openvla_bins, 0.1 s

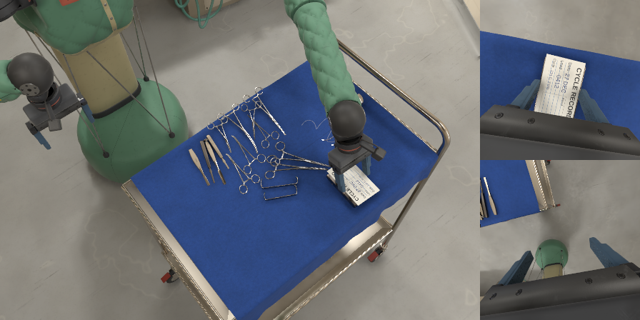R -419 -72 1147, 5 50 87, -79 55 -27, 110. L 304 50 1255, 24 71 66, -82 52 -25, 76. Camera 2029, -5 -50 -86

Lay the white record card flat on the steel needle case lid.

128 128 128 128 128 128 255 129 128 129 128 128 128 201
